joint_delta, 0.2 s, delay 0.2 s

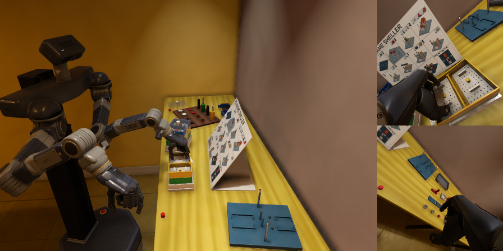R joints 70 87 -58 73 71 -81 -15, 546 -506 242, 3 -24 -97, 99 14 -1, 39, tips 15 9 124, 15 84 125, 6 43 74, -10 40 66, -22 39 60. L joints -62 69 59 71 -69 -75 17, 586 -25 107, -2 0 -100, -97 -26 2, 33, tips 16 -14 124, 15 -79 125, 6 -45 63, -10 -43 56, -22 -41 51. Torso joints 562. Base. Camera 847 -990 795, -19 87 -46, 98 20 -2

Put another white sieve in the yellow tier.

R500500500500500500500499t500499500i500499500m500500500r500500500l500500500 L499488504500507509505485t500491499i501509499m500500500r500500500l501500501 B500500500
